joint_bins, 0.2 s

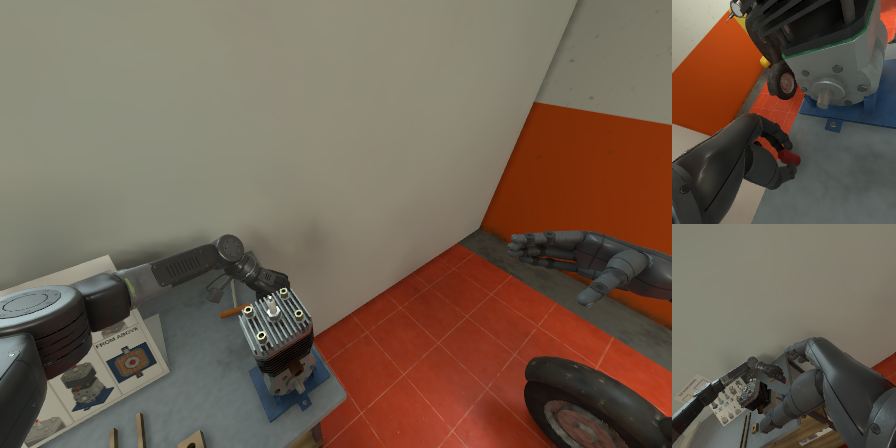R joints 25 127 -62 118 33 60 137, 280 -353 370, 1 98 -17, 100 -2 -6, 96, tips 15 -12 123, 21 106 124, 4 106 125, -13 107 122, -28 104 102. L joints 75 24 -99 60 125 -60 -83, 503 80 32, -1 0 -100, 23 97 0, 20, tips 15 -28 124, 24 -63 125, 6 -64 125, -10 -40 66, -21 -39 59. Torso joints 383. Base. Camera 77 -15 639, 79 -12 -61, -15 -99 0

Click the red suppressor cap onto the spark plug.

128 128 128 128 128 128 128 255 128 128 128 128 128 128 128 128 128 128 128 128 128 128 128 128 128 128 128 128 128 128 33 128 125 128 128 131 128 128 131 128 128 128 128 128 128 128 128 128 128 128
